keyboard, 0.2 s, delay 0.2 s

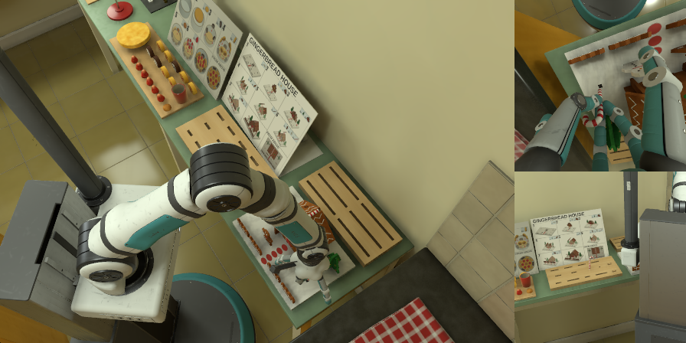R 73 1279 399, 0 100 0, 64 0 77, 3, tips 0 -9 146, 89 -29 145, 5 8 147, -6 8 147, -90 -29 145. Base. Camera 1370, -5 86 50, 100 6 0

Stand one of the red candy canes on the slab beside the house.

> f1 x3 middle 1 -1 0 ring 0 -1 0 little 1 0 0
